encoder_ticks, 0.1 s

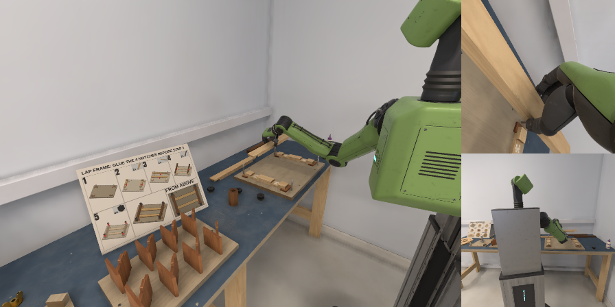R joints 24 41 97 -83 2, 553 -521 166, -6 -59 -80, 95 -27 13, 34, tips 16 22 124, 24 71 126, 7 71 125, -10 43 55. Torso joints 694. Base. Camera 241 600 567, 43 -82 -37, -89 -45 -3
2326,2515,3154,1104,2069,34,16,22,124,24,71,126,7,71,125,-10,43,55,694,0,0,2048

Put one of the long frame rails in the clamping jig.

2259,2504,3119,1197,2103,19,17,48,116,22,57,122,6,60,121,-10,43,56,694,0,0,2048
